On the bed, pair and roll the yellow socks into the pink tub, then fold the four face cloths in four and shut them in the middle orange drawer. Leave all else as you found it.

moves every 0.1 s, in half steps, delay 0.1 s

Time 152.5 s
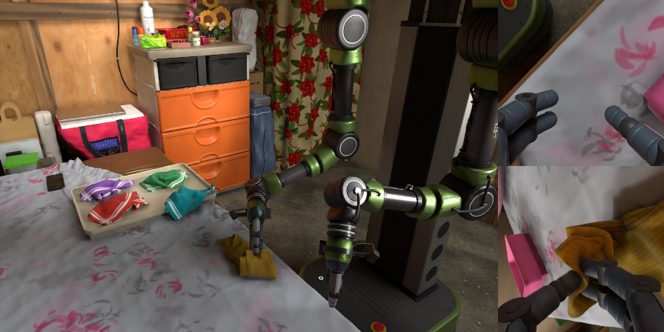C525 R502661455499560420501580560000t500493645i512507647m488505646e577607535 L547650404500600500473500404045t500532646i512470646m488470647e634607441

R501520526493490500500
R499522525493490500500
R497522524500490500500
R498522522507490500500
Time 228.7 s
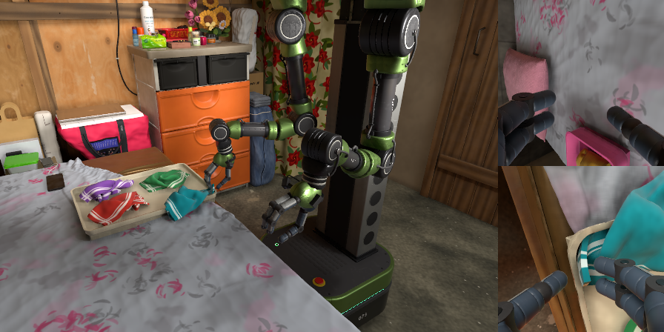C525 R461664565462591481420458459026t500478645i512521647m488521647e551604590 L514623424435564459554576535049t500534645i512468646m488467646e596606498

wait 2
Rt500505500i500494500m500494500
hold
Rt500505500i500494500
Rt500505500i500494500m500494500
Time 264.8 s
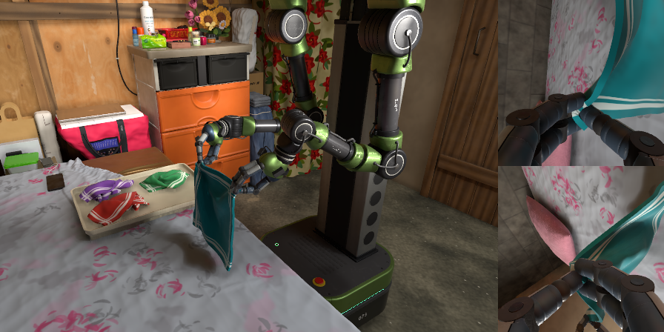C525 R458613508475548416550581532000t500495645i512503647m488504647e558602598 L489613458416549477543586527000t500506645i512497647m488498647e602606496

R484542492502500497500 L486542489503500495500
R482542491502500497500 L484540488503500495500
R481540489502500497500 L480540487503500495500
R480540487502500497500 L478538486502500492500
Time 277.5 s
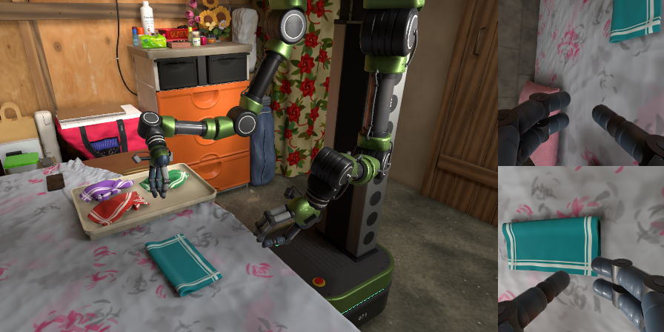C525 R425635496503593463439531573020t500481645i512518647m488518646e490596566 L506625421417552478545584529021t500519646i512482646m488482646e592607495

hold
R502502501 L502502501
R502514501e500516500 L502514501e498516499
R502532501e500534500 L502532501e498534499
R502550501e500550500 L502552501e500550500
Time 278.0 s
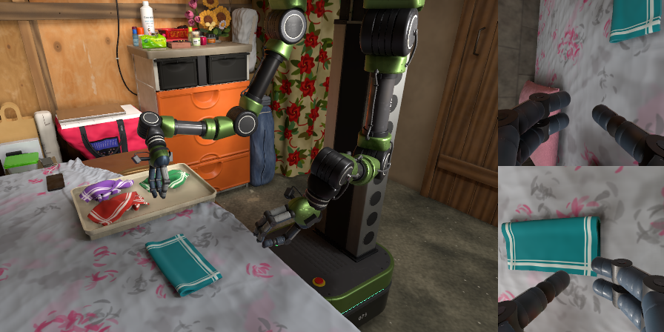C525 R425636496503593463439531573020t500481645i512518647m488518646e490598566 L506626421417552478545584529021t500519646i512482646m488482646e592609496

R500564500e500556500 L500566500e502556501
R500566500e500556500 L500566500e502556501
R502562501e500556500 L502562501e500556500
R502554501e500556500 L502554501e498556499
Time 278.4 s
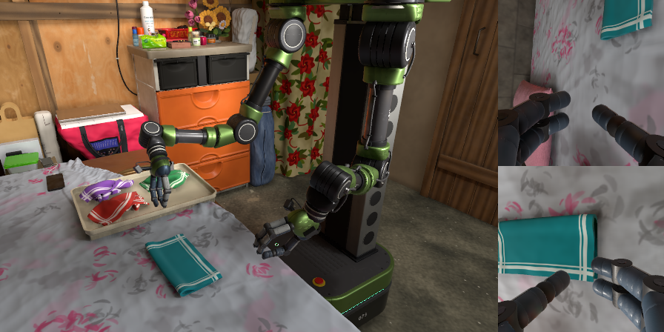C525 R425646496503593463439531573020t500481645i512518647m488518646e490607566 L506637421417552478545584529021t500519646i512482646m488482646e593618496

R502554501e500556500 L502554501e498556499
R502550501e498556499 L500550500e499556497
R502542501e498554499 L500540500e496556495
L500524500
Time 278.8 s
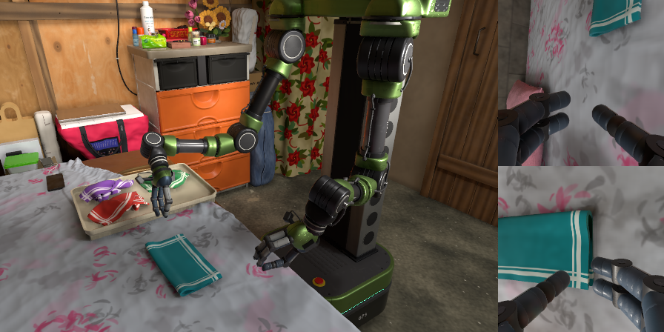C525 R425655496503593463439531573020t500481645i512518647m488518646e490616566 L506645421417552478545584529021t500519646i512482646m488482646e593627496

L502510501
R500500500
hold
hold
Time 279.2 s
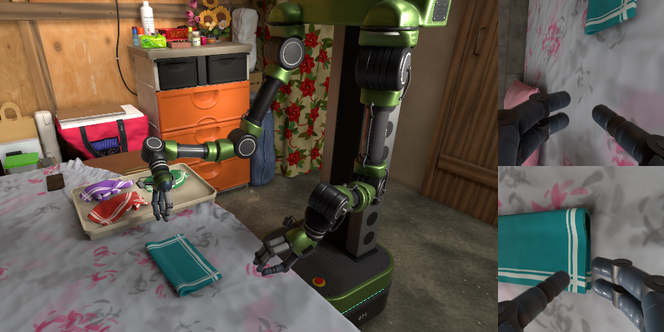C525 R425657496503593463439531573020t500481645i512518647m488518646e490618566 L506647421417552478545584529021t500519646i512482646m488482646e592629496

hold
R502506497503500502500t500492500i500508500m500508500
R504514490506500501500t500490500i500510500m500510500
R507524481512502500500
R508534475516502500500
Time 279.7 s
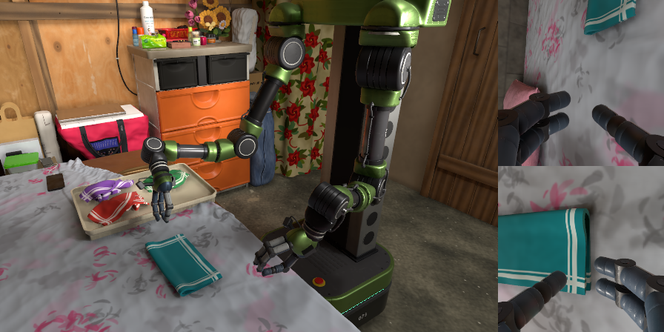C525 R425659495502594465439529574034t500474646i512525647m488525646e490618565 L506648421417552478545584529021t500519646i512482646m488482646e592629496

R510540469519502500500
R510542469521502501500
R509536473518502502500
R508528479513502501500
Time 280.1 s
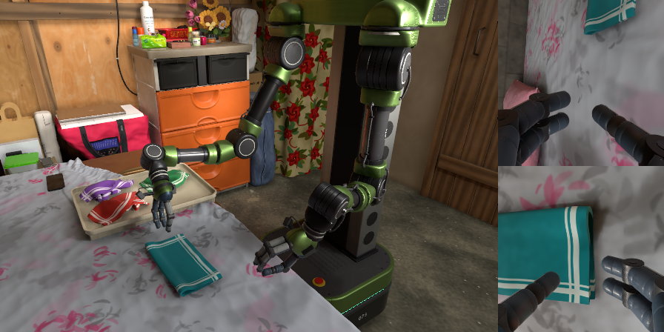C525 R426665490502597475440521577040t500471646i512528647m488528646e489616560 L506648421417552478545584529021t500519646i512482646m488482646e592629496

R506524487
R504524493
R502524497
R504524498
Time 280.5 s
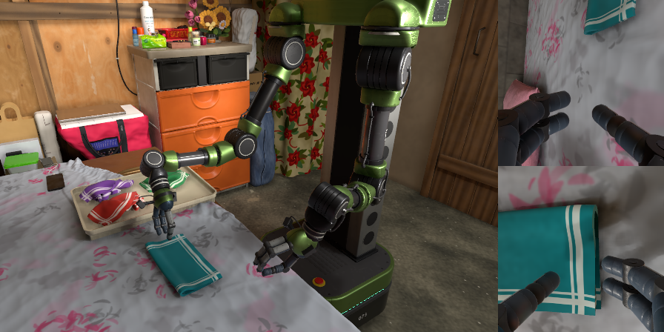C525 R427670488502598480440517578040t500471646i512528647m488528646e489616559 L506648421417552478545584529021t500519646i512482646m488482646e592629496

R503524499
R503522499
R503516499
hold
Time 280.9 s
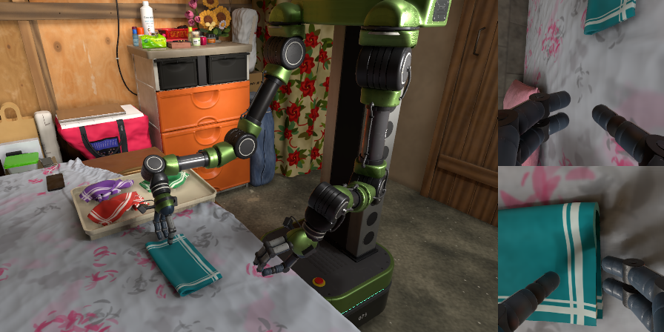C525 R427674488502598480440517578040t500471646i512528647m488528646e489616559 L506648421417552478545584529021t500519646i512482646m488482646e592629496

hold
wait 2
R500502500
R500504500
R500504500
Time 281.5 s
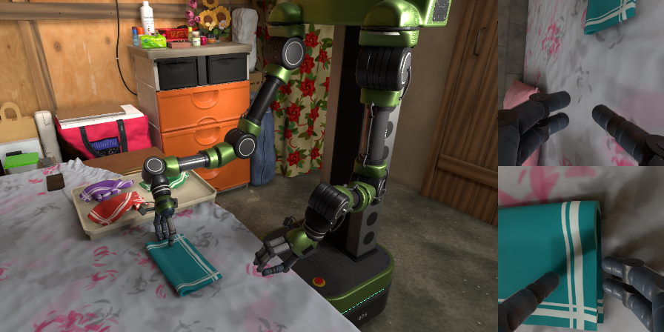C525 R428675487502598480440517578040t500471646i512528647m488528646e489615558 L506648421417552478545584529021t500519646i512482646m488482646e592629496

R502504501
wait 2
R503504499498500499500t500505500i500495500m500496501
R504502498498500496500
R504502498494500494500t500505500i500495500
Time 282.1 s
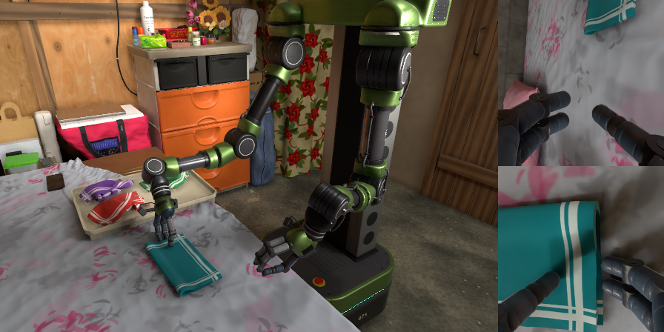C525 R427675487502598480440517578037t500473646i512526647m488527646e489615558 L506648421417552478545584529021t500519646i512482646m488482646e592629496

R505502496493500493500t500505500i500494500m500496501
R505502496491500495500t500505500i500494500m500496500
R505502496491498495500t500505500i500494500m500496500
R505502496491498495500t500505500i500494500m500495500
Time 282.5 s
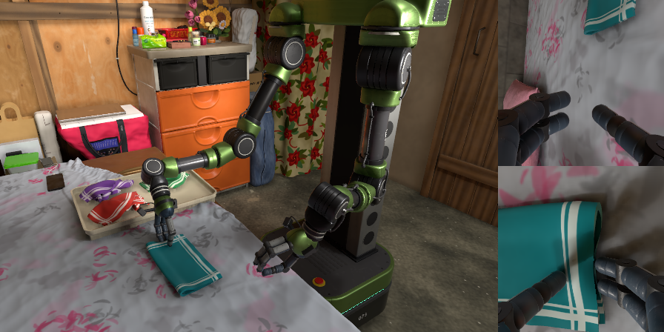C525 R428675487505597477441522577025t500479646i512520647m488522646e488615558 L506648421417552478545584529021t500519646i512482646m488482646e592629496

R504502498491498495500t500505500i500494500
R505502496491500495500t500505500i500494500m500496501
R505502496493500493500t500505500i500494500m500496501
R505500496493500493500t500505500i500494500m500496501
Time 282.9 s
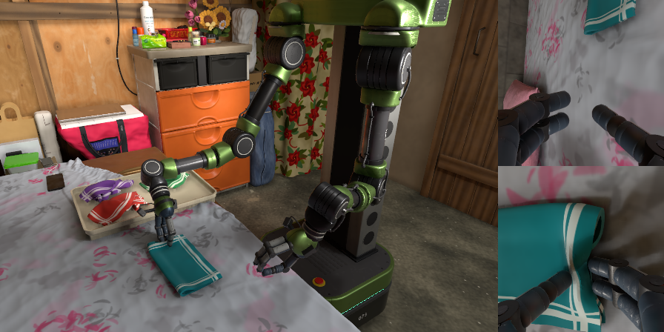C525 R429675486508596472441527576014t500484646i512514647m488517646e487615559 L506648421417552478545584529021t500519646i512482646m488482646e592629496

R505502496493498493500t500505500i500494499m500496500
R504502498491498495500t500505500i500493499m500495500
R505502496491498495500t500506500i500493500m500495500
R505502496491500495500t500506500i500494500m500495500
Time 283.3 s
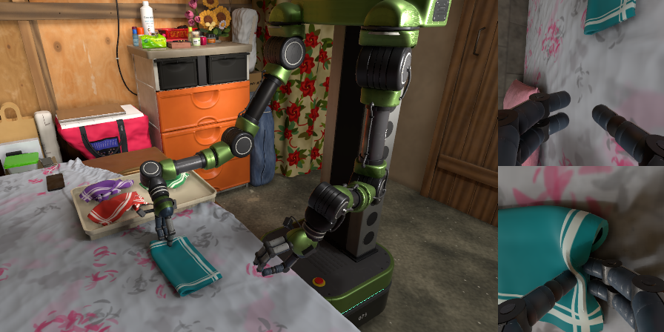C525 R429675485511594469441532574004t500489646i512509647m488512647e486614559 L506648421417552478545584529021t500519646i512482646m488482646e592629496

R505500496493500493500t500506499i500493499m500495500
R504500498494500494500t500502499i500494499m500494500
R504502498i500496498m500493499
Rm500493499
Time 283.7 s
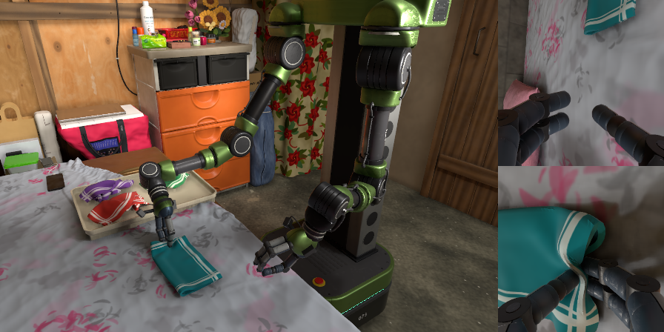C525 R429675484514593465442536573002t500489647i512507648m488509648e485613559 L506648421417552478545584529021t500519646i512482646m488482646e592629496

Rm500492499
hold
R502500501t500509496i500492497m500494497
Rt500520490i500484493m500486492
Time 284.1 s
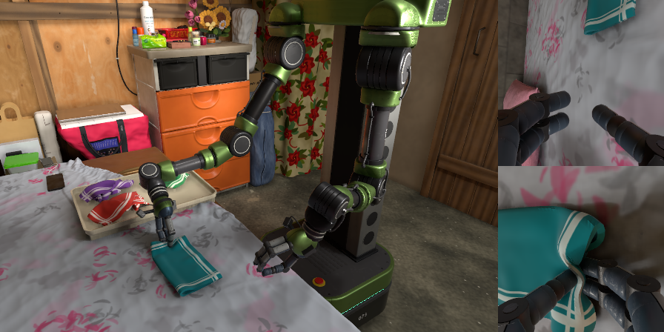C525 R430675484515592465442537573000t500489647i512506648m488506648e485613559 L506648421417552478545584529021t500519646i512482646m488482646e592629496

Rt500529483i500477488m500479487
Rt500530482i500476487m500477487
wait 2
R503494499
R504488498
R508478495501500503500
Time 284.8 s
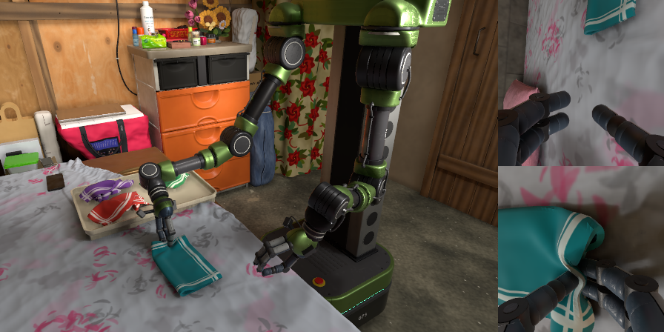C525 R430675484515592465442537573000t500491645i512505647m488505647e485614559 L506648421417552478545584529021t500519646i512482646m488482646e592629496

R509470494
R511464490502500504500
R513460487
R515458483502500504500
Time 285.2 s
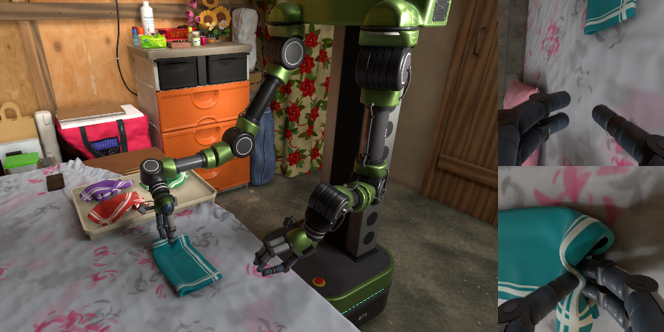C525 R431670483513593466442535573000t500491645i512505647m488505647e487615559 L506648421417552478545584529021t500519646i512482646m488482646e592629496

R515458483504500505500
R516458482503500507500
R517460480505500508500
R518462478505502508500
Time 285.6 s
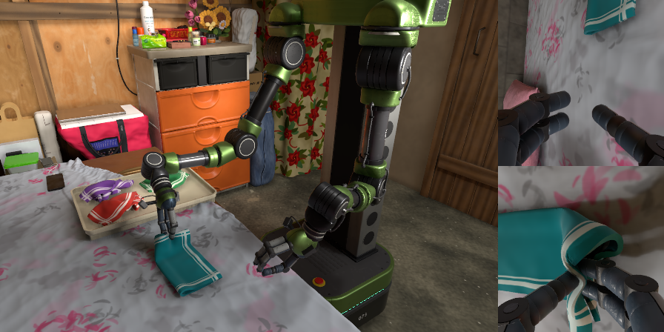C525 R434663480510594468441532574000t500491645i512505647m488505647e490616558 L506648421417552478545584529021t500519646i512482646m488482646e592629496

R519464476505502508500
R520466475506502509500
R521468473506502509500
R523472470508502510500
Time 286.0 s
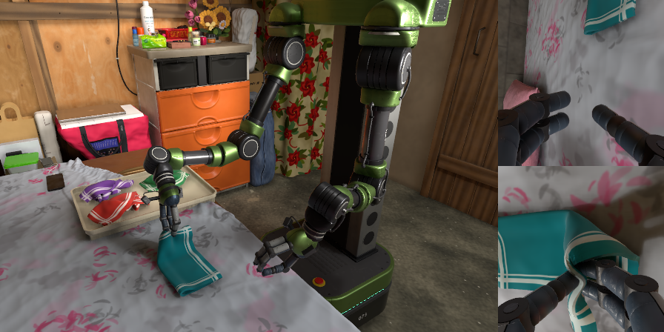C525 R437658476505595471440526576000t500491645i512505647m488505647e492617557 L506648421417552478545584529021t500519646i512482646m488482646e592629496

R524474468510502511500
R526478465511502513500
R526480465511502513500
R526484465511502513500
